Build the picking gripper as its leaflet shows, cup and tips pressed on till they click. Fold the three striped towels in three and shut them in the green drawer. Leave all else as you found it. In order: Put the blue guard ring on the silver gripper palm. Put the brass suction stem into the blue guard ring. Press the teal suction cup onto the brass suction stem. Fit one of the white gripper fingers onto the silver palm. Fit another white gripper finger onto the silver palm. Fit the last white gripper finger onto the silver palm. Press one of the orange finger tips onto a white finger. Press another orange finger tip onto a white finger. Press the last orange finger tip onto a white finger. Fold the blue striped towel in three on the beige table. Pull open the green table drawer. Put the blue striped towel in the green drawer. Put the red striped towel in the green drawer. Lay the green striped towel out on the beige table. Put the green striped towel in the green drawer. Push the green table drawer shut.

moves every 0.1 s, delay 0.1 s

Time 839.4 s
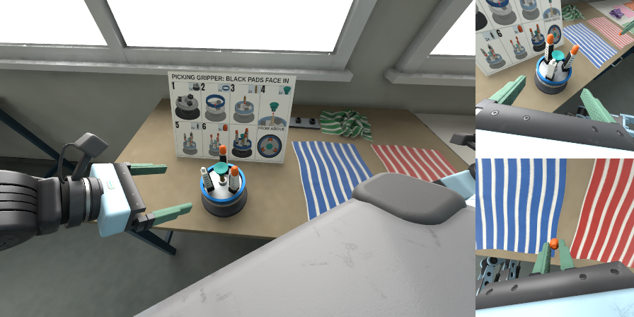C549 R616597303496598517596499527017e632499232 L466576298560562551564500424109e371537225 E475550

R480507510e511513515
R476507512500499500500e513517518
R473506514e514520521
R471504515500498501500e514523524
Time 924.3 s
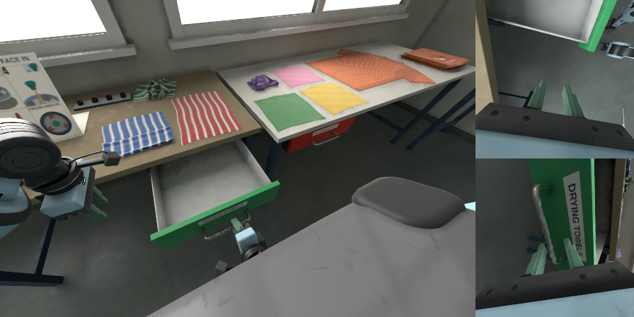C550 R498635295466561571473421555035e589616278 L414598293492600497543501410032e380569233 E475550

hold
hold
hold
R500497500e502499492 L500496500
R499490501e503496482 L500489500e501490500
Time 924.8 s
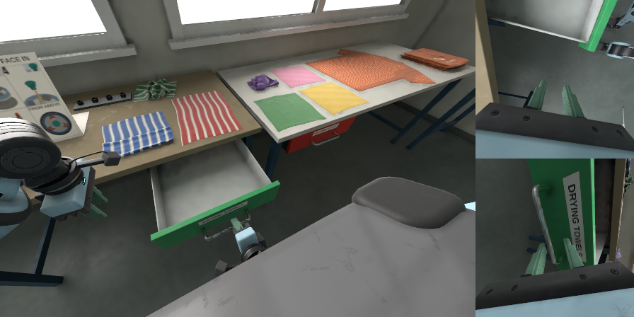C550 R498635295466562571473421555035e589616278 L414598293492600497543501410032e380569233 E475550

R499482501e504490477 L500482501501500500500e501483499
R500476501501500500500e503485476 L500476500e502478499
R500472500e501483478 L500471500e503476500
R500474500e501482482 L500473500e503476500
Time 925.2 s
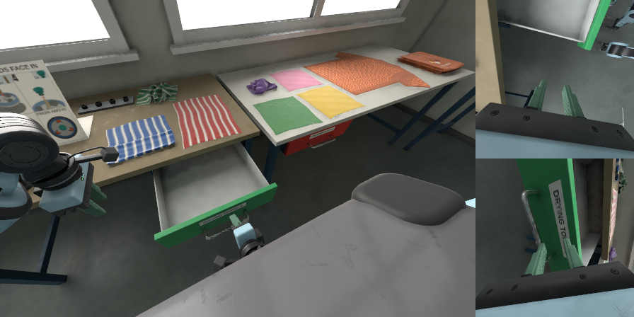C550 R496633298465561571473421555035e589620271 L413596295492600498543502410032e380570235 E475550

R500476501e501481485 L499476500500500501500e503477499
R500478501e501480487 L500479500e504478497
R500479500501500501500e501479488 L500479500e504479497
R500481499e502480489 L500480500e504480496
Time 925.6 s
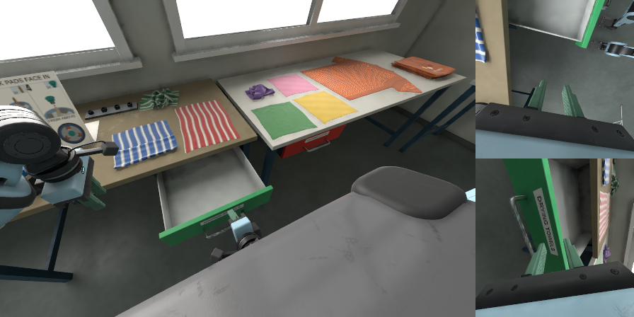C549 R494633302465561572474420555035e588622268 L411596299491600498543502410032e380570238 E475550

R500481500500500500500e500480488 L500480500e505480496
R500482500e500479486 L500482500e506480495
R501485499e501478484 L500486500e507480494
R501492497499500499500e502480483 L501493499499500499500e507484493
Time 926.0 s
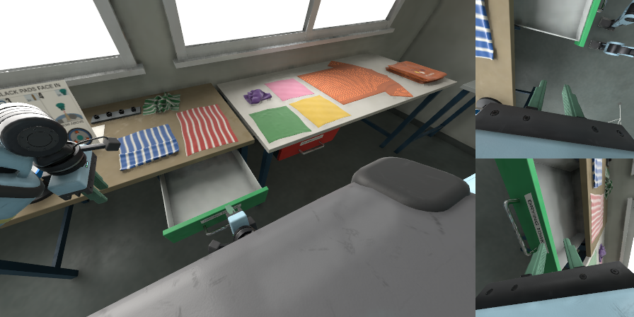C550 R492636307465560572474420554035e586624268 L409598304491600498543502410032e379572242 E475550

R501499497e501490485 L501501499e505495496
R501502498499500500500e500499491
hold
hold
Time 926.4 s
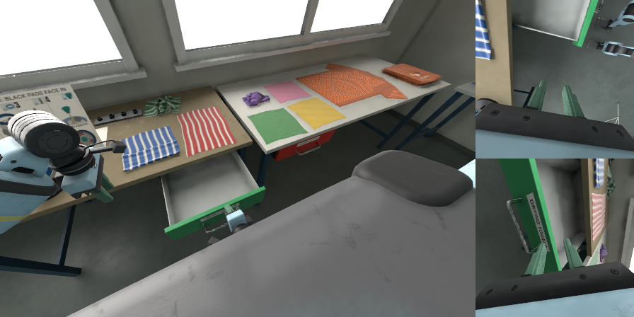C549 R491640309466562571473421556035e585623265 L408603307492600497543500410032e380573243 E475550

hold
R497498502499500500500
R494497504497500499500
R490495507495500498500
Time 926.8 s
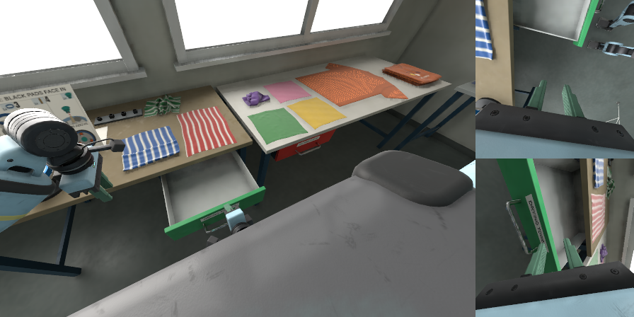C549 R490639310466562570473422556035e584624265 L407603307492600497543501410032e380573243 E475550

R486493510493500498500
R482492513490500497500
R478490515488500497500
R476489515487500497500
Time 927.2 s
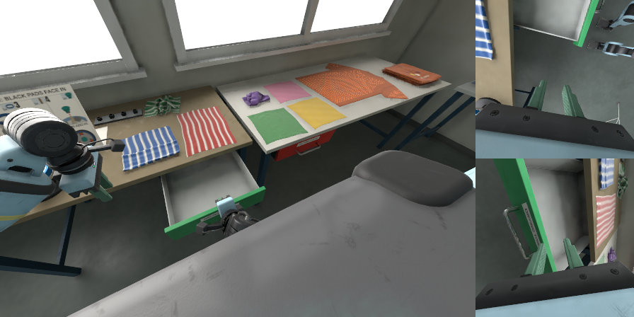C549 R483636315468572561470431566035e574625269 L407602307492600497543501410032e380573243 E475550

R475489515487500496500
R476489515487500496500 L500500500
R477489515486499496500
R478490515486499496500
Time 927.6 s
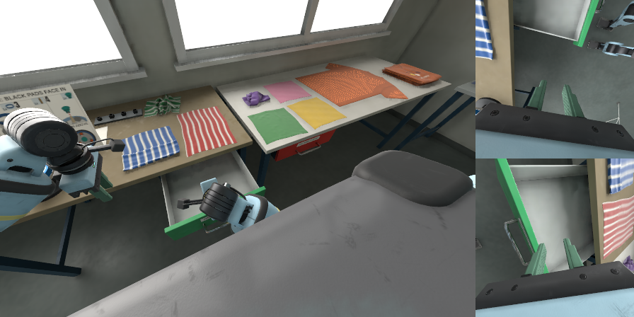C549 R473632321473585545466447578035e554624278 L407603307492600497543501410032e380573243 E475550

R479490515487499496500
R478490515487499496500
R478490514487499496500
R479490514486499496500
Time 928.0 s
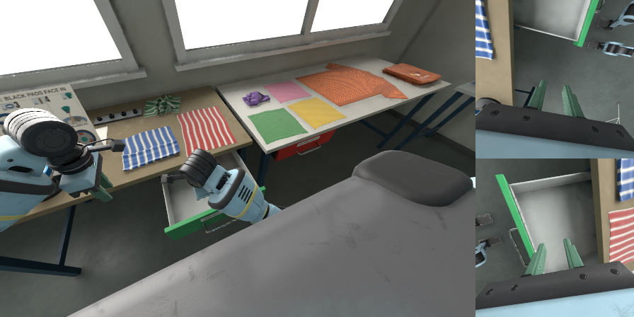C550 R463627328478594526462467586035e537618286 L407603307492600497543501410032e380573243 E475550

R479490514487499496500
R479490514488499497500e474472523
R481490513488499497500e480470526
R484491511490499497500e485472524
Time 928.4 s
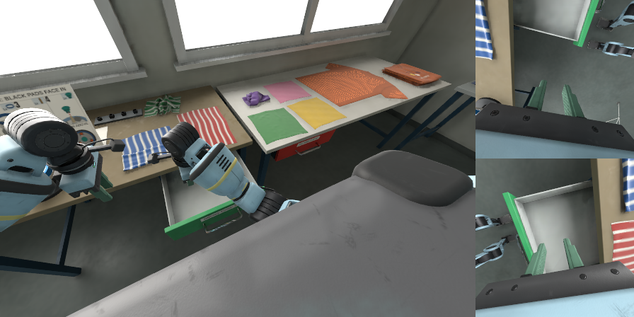C549 R453623334484599506458488590035e523607295 L407603307492600497543501410032e380573243 E475550

R488493508492499498500e490477520
R491495506495499499500e494483515
R494496505497500499500e497488510
hold
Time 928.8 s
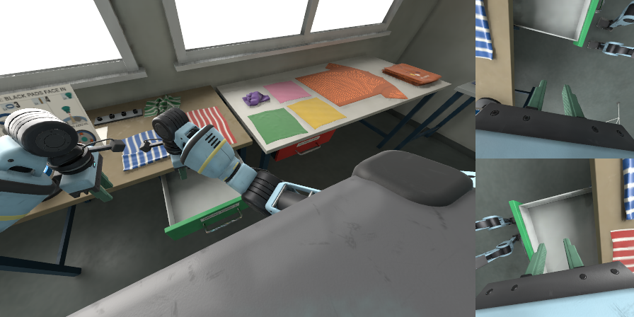C550 R448621337488599495457499590035e517596304 L407603307492600497543501410032e380573243 E475550

hold
hold
Re504498505
R500500501e510494513
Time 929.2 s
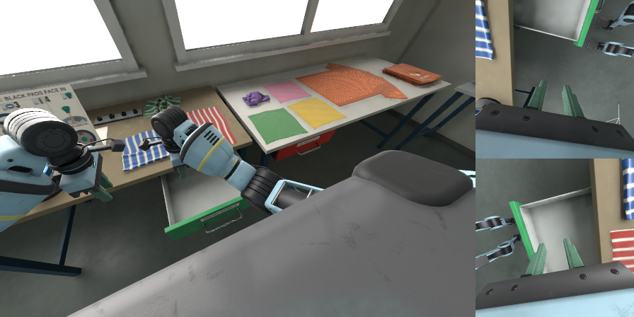C549 R448620337488599494457500590035e517595306 L407603307492600497543501410032e380573243 E475550

Re513490519
Re515488521
Re514486520
Re513485519
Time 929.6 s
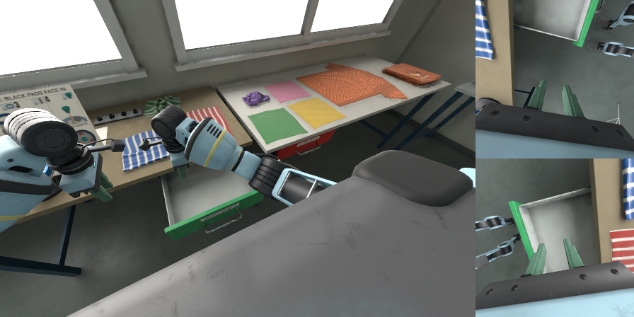C550 R448621337488599495457500590035e522591313 L407603307492600497543501410032e380573243 E475550

Re512483519
R500500501e512481518
Re510479517
Re509478516
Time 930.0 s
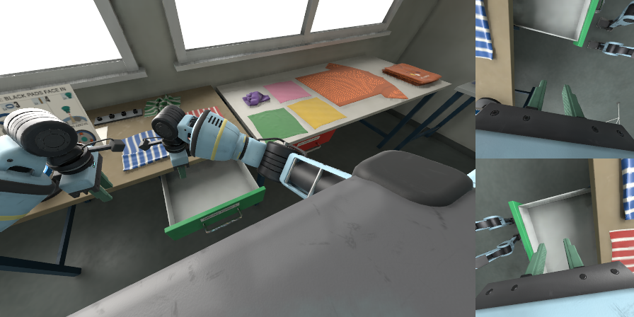C550 R448620337488599495457500590035e527583321 L407602307492600497543501410032e380573243 E475550

R500499500500500501500e508477514
Re507476513
Re505474512
R500501500499500500500e503474511
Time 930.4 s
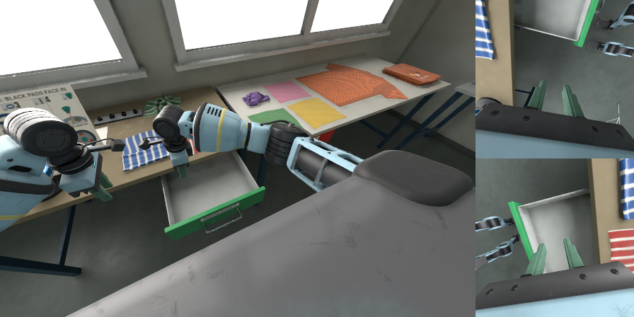C549 R448621337488599495457499590035e530573328 L407603307492600497543501410032e380573243 E475550

R499498501e502473509
Re500473507
R500499500e500477505
Re500489502
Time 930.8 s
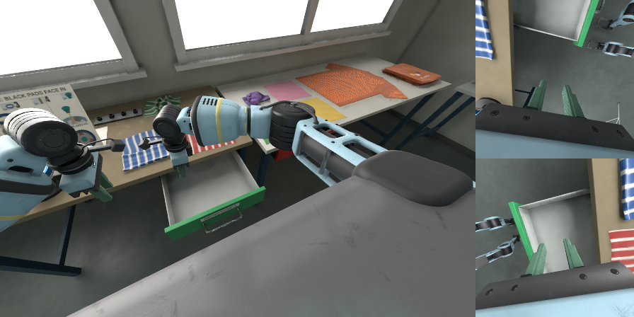C550 R448620337488599494457500590035e531561332 L407603307492600497543501410032e380573243 E475550

hold
hold
B501500500
B509500500
B523499500
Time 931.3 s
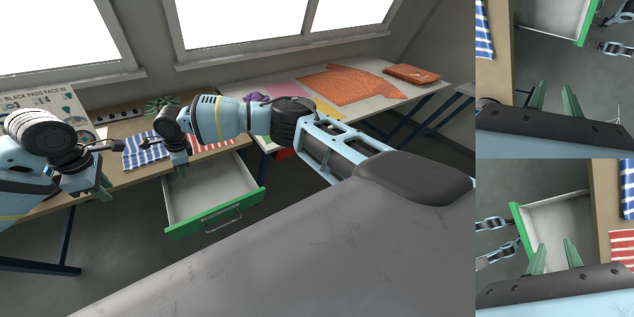C549 R448620337488599494457500590035e531558332 L407603307492600497543501410032e380573243 E475550

B538498500
B549497500
B555496501
B556496501
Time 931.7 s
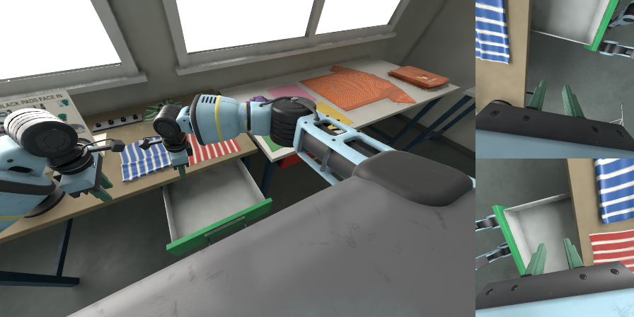C550 R448621337488599494457500590035e532558329 L407603307492600497543501410032e381573240 E475550

B554497500
B547498500
B535498500
B520499500
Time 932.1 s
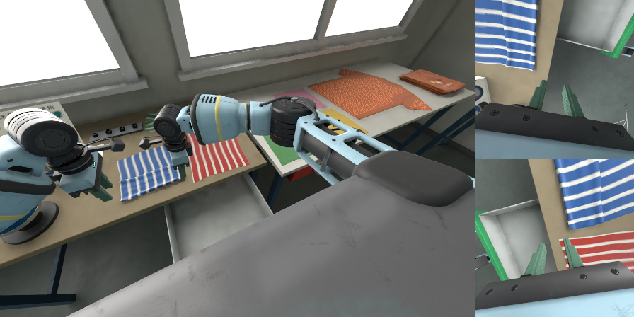C550 R448621337488599494457501590035e532558329 L408603307492600497543501410032e381573240 E475550

B507500500
hold
hold
hold
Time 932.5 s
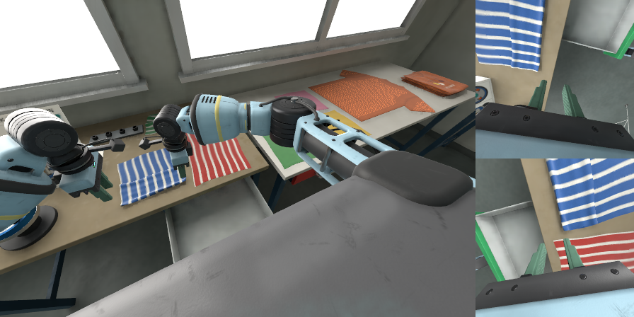C549 R448620337488599494457500590035e531559333 L407602307492600497543501410032e380573244 E475550

hold
hold
hold
R499502500 L499503501
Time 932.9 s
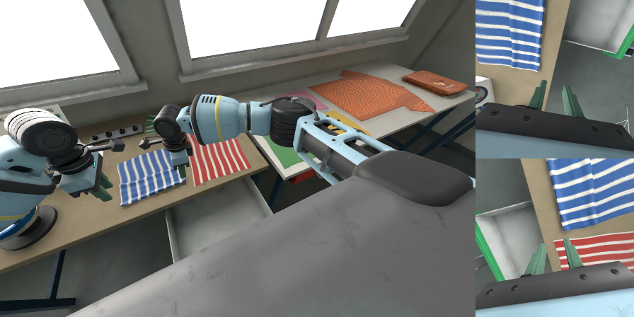C550 R448620337488599494457500590035e531558332 L407603307492600497543501410032e380573243 E475550

R497505501 L497508503e497496498
R495509501 L494514504e495493497
R494511501 L491518506e495493497
R493513502 L490523508e496492498
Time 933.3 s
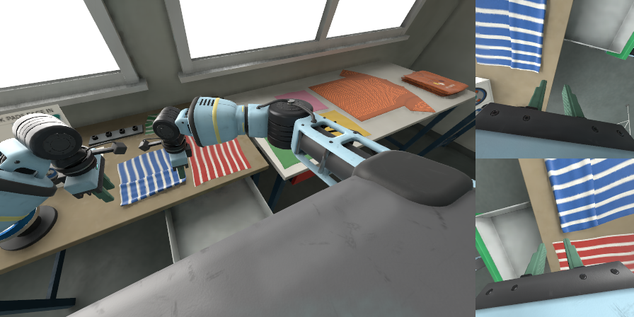C550 R446623338488599494457500590035e529559331 L405607308492600497543501410032e379571242 E475550

R493514503 L489527509e498496499
R493514502 L488528510500500500500
R493515502 L487530509
R492512502 L487528510
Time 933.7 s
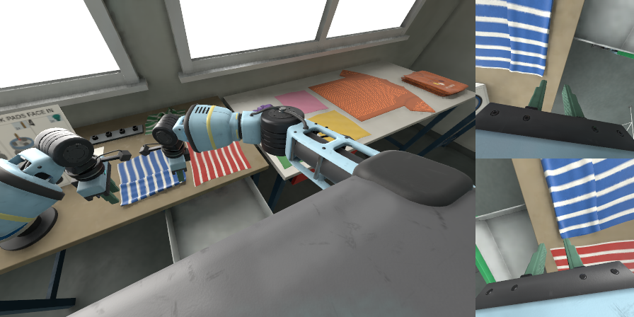C550 R443630338488599494457501590035e525563329 L400619312492600497543500410032e379570242 E475550

R493511502 L488528509500500500500
R495509501 L490524508
R497506501 L491520507500500500500
L494515505
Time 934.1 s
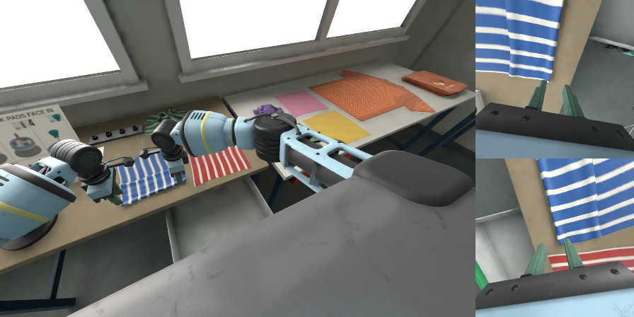C550 R440634339488599494457500590035e521565326 L395631316492600496543500410032e381574243 E475550

L496510503
L498504502
hold
hold
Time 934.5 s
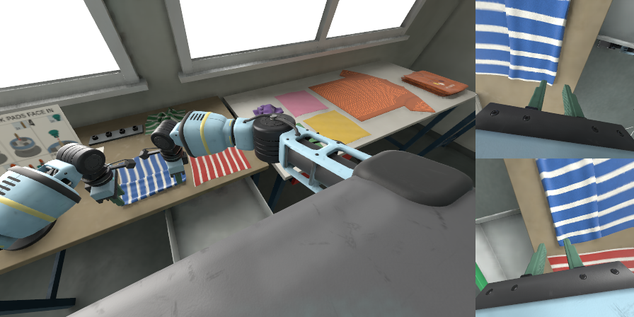C550 R440634339488599494457500590035e521566326 L394634317492600496543500410032e382576244 E475550

R500502501 L499502500
R500504502 L498504501
R499506503501500499500 L497506501
R499508504501500498500 L497508502
R498512505501500497500 L495511503
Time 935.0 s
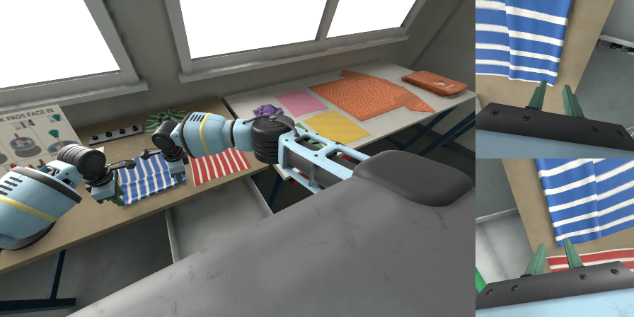C550 R440636340488599495457500590035e520566325 L393636318492600496543500410032e383576244 E475550

R498514506501500497500 L495514503
R499515505 L495515502
R500515503501500499500 L497515502
R500513501 L499512501
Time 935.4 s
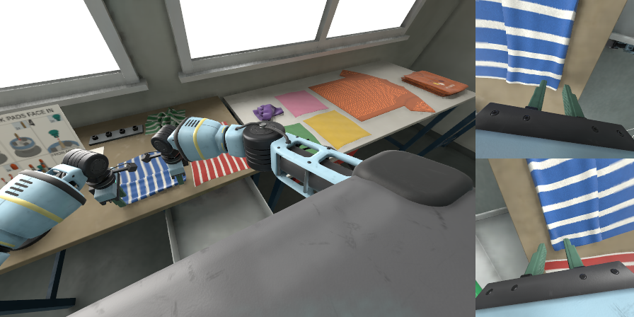C550 R439642342492600495457501590035e515569321 L391642319492600496543500410032e384578245 E475550

R500510500 L500510500
R500507500 L500507500
R499505500 L500505500
hold
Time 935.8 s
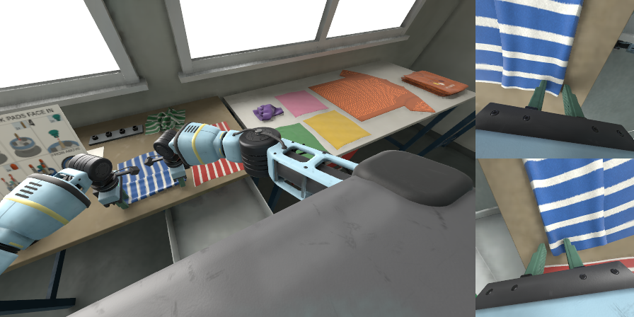C550 R439646343492600496457500590035e513571319 L390646319492600496543500410032e385580246 E475550

hold
hold
R500502501500500500494 L500502500
R500502501500500500489 L500502500500500500496
R500502501 L500502501
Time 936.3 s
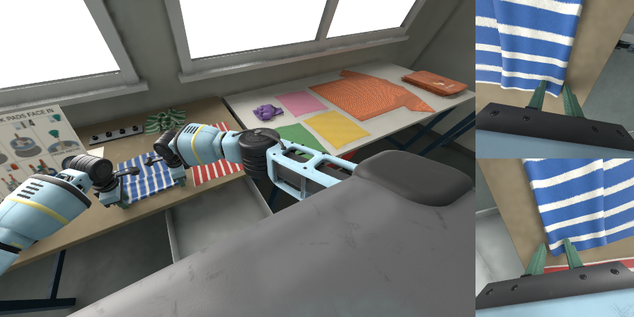C549 R439646343492600497457500590031e513571319 L390647319492600497543500410032e385580246 E475550

R499502501499500500494 L499502502499500500493
R499502502 L499502502499500500495
R499502502499500500496 L499502501500500500493
L499502501
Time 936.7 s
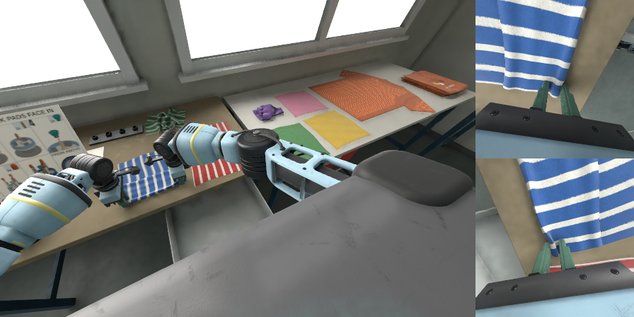C549 R438646344492600497457500590018e512571318 L390647320492600496543500410023e386580246 E475550

R500502501500500500496 L499502501500500500496
R500502502 L499502502
R500502502500500500495 L498502502499500500495
R499502502500500500495 L498502502
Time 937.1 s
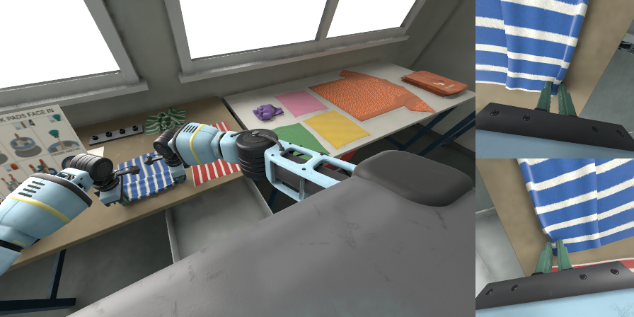C549 R438646344492600496457500590011e511571318 L390647320492600497543501410014e386580247 E475550

R499503502 L498502502500500500497
R500503502
L498502502
hold
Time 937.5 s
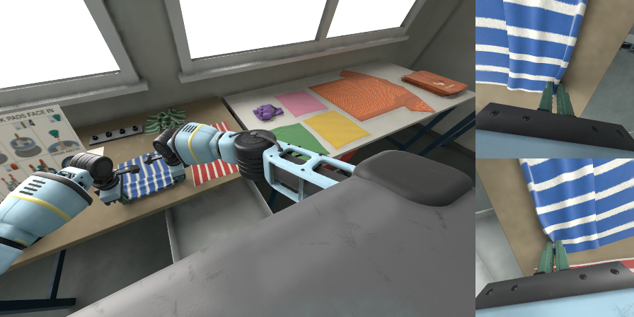C549 R438646345492600497457500590006e510571317 L389647321492600497543501410009e386580247 E475550

L499502501499500500497
hold
L499502500500500500497
hold
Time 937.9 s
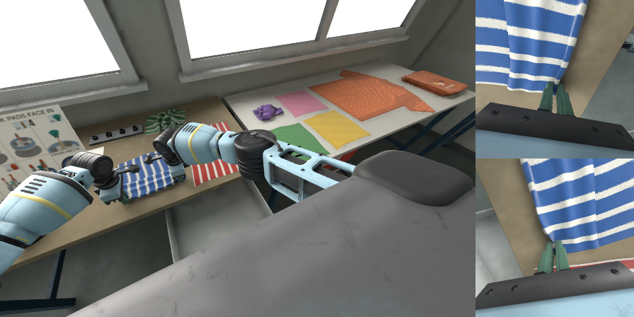C549 R438646345492600497457500590006e510571317 L389647321492600496543500410009e387580248 E475550

hold
R501500501 L499500500
R501497500 L500496500
R501492500500500500490 L500491500
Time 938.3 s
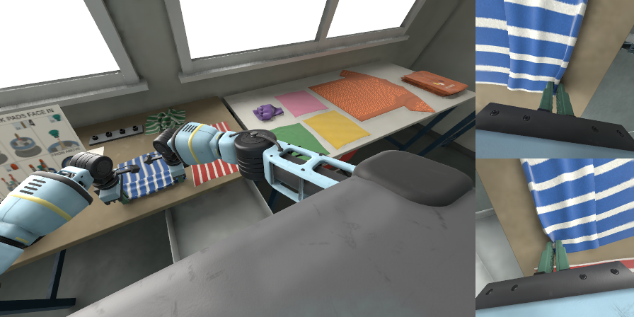C549 R438646345492600497457500590005e511571317 L389646321492600497542500409009e387580248 E475550

R500486499 L500486499
R501482498 L500481498
R501479496e507487510 L501478498e493488499
R501474496 L502474497
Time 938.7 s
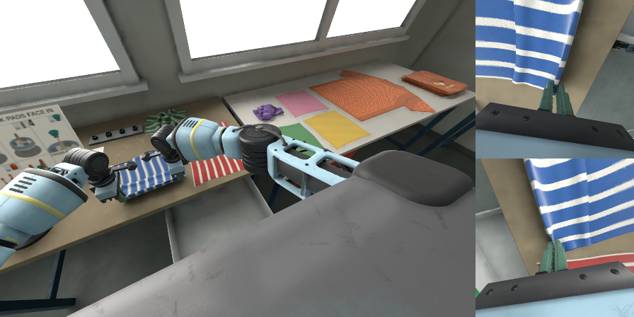C549 R438640344492600497457500590002e513568320 L389640321492600497543500409008e385578247 E475550

R503470495 L502470495
R503468492 L503469493
R503467492 L504467492
R504467492 L503467491
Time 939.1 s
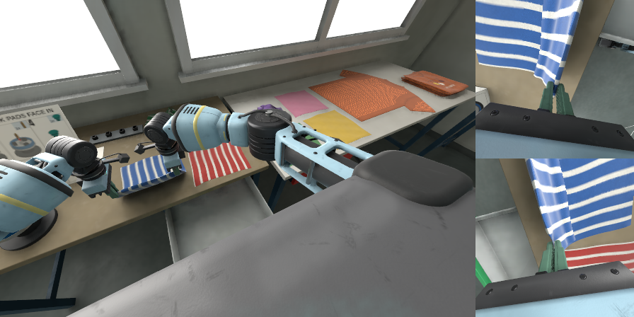C550 R439627342492600497457499590002e518561325 L391628319492600497543500409008e381572245 E475550

R504467491e508481508 L504467491
R505468491 L505468491
R506469490 L507469491
R509470489 L509470489e492480497
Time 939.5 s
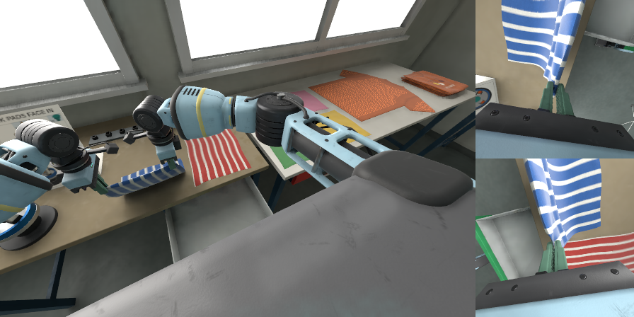C550 R441613338492600497457499590002e522553329 L392613315492600497543501410008e378567243 E475550

R511471488 L511471488e490472496
R514472487499501500500 L513472487e491470496
R516473487 L515474486e493472496
R518476487 L518476487e495472497
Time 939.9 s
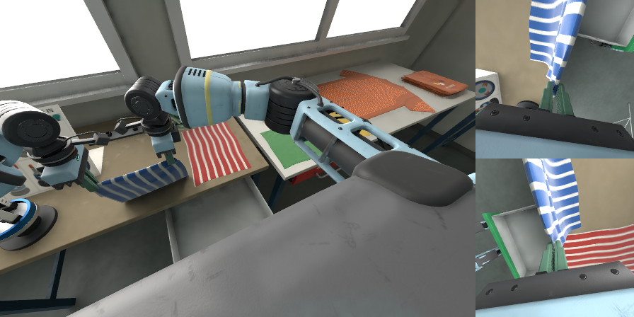C549 R446599333492600497457499590002e528547332 L397600310492600497543501410008e374557241 E475550

R519480488 L520480488e498478500
R523486491 L523485490e501485504
R526491493 L526491493e503486507
R530497495 L530497496e506490511
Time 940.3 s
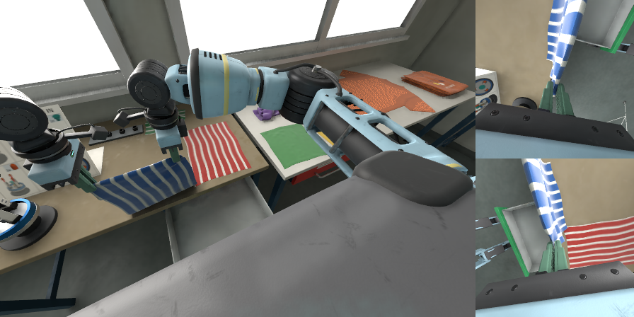C549 R455590328492600497458500591002e537543336 L406590305492600497543500410008e373547241 E475550

R533501497 L533501497
R534504499 L534504498
R534505499e533501503 L534505499
R534505499e533500502 L534505499
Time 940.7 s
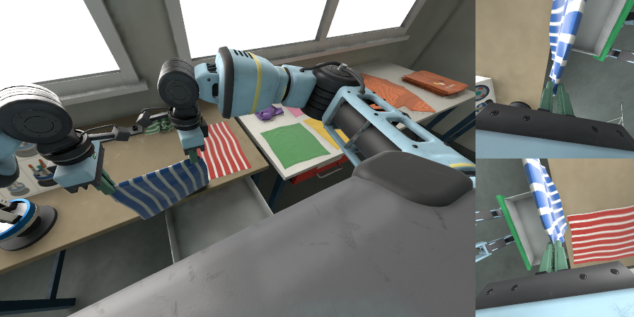C549 R469590326492600497458500591002e550544338 L421590303492600497543500410008e376545246 E475550

R534505498 L535505498500500500500
R534507498 L534506498
R533505499 L533505499
R531509499 L531509499
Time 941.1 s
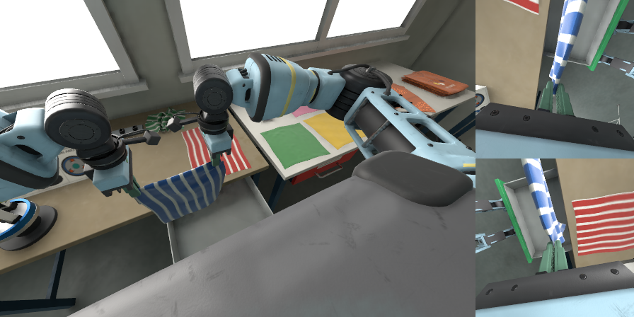C550 R485592326492600497458500591002e565545339 L436592303492600496543500410008e382546255 E475550

R527514499 L527514499
R523519499 L523519499
R519523500 L519523500
R515527500 L515527500
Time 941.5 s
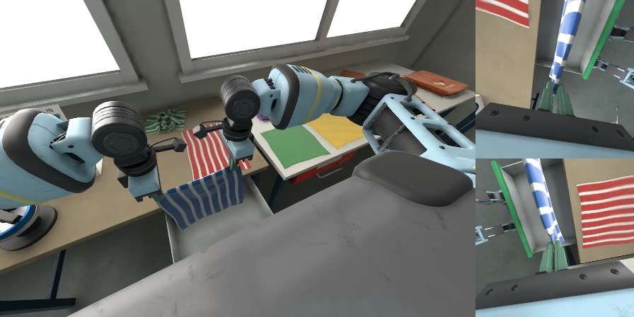C550 R497598325492600496458500591002e578548337 L448598302492600496543500410008e389550262 E475550

R512529500e512510496 L512529500e508513505
R510526501 L510526500e507511503
R509523501 L508522500e506511502
R507519500 L506519500
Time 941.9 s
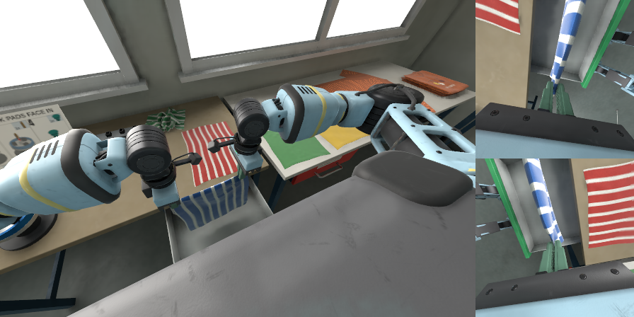C550 R503610326492600496457500591002e584553335 L454610303492600496543500410008e393556264 E475550

R505516500 L505516501
R503510501 L504510501
R503507500 L502506500
R501503500 L501503500
